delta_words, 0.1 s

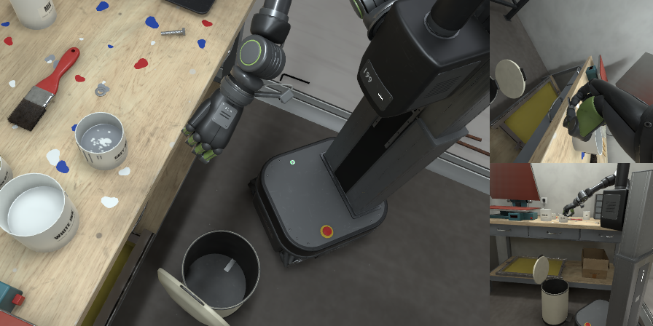R 13 781 384, -39 92 6, -31 -7 -95, 2, tips 18 36 97, 22 57 96, 6 50 65, -12 47 58, -26 44 53. Camera 1736, 11 90 41, 99 -12 0

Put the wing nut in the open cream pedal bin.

R right 32 down 5 near 46 tipnear 1 cw 5 tipright 3 close 2t500504498i500497498m500500499r500500500l500501500
